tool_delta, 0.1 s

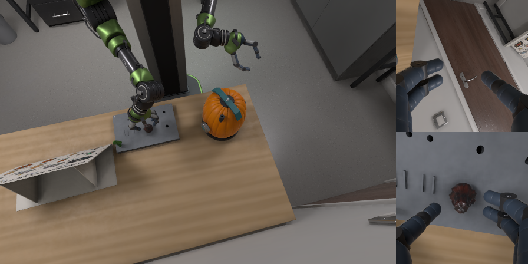R -228 884 370, 0 100 0, 87 0 50, 54, tips 0 -36 145, 12 36 146, -12 35 146. L 235 749 606, 74 52 -42, 66 -47 58, 48, tips 0 33 145, 12 -32 146, -12 -32 147. Base. Camera 959, 0 93 36, 100 -1 0

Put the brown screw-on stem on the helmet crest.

R500501526500500500501t500500500i500500500m500500500 L500500500500500500501t500500501i500500500m500500500 B500500500
